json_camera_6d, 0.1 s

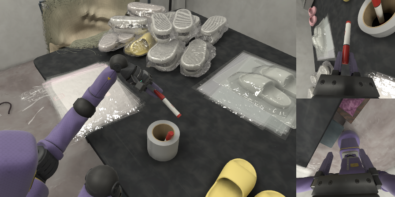R -89 293 578, 1 73 68, -13 68 -72, 68. L 34 -21 859, 76 55 34, -65 70 31, 17. Camera 744, -1 -73 -69
{"right": {"position": [-0.089, 0.293, 0.578], "rotation": [0.991, 0.086, -0.102, -0.133, 0.677, -0.724], "gripper": 0.068}, "left": {"position": [0.034, -0.021, 0.859], "rotation": [0.063, 0.457, -0.887, -0.647, 0.696, 0.312], "gripper": 0.017}}

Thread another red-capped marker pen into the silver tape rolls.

{"right": {"position": [-0.089, 0.293, 0.578], "rotation": [0.991, 0.086, -0.102, -0.133, 0.678, -0.723], "gripper": 0.068}, "left": {"position": [0.029, -0.016, 0.828], "rotation": [-0.131, 0.674, -0.727, -0.649, 0.497, 0.577], "gripper": 0.000}}
